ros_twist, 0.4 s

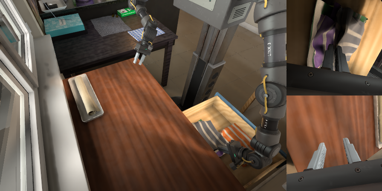R 364 -203 910, 58 16 -80, 82 -3 58, 40. L 228 505 722, 6 -67 -74, -3 -74 67, 6. Camera 783 602 1606, -32 -57 -76, -86 51 -1

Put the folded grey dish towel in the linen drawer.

right_twist: {linear: {x: 0.000, y: 0.000, z: 0.000}, angular: {x: 0.00, y: 0.00, z: 0.00}}
right_gripper: {position: 0.040}
left_twist: {linear: {x: 0.000, y: 0.000, z: -0.001}, angular: {x: 0.00, y: 0.00, z: -0.02}}
left_gripper: {position: 0.009}
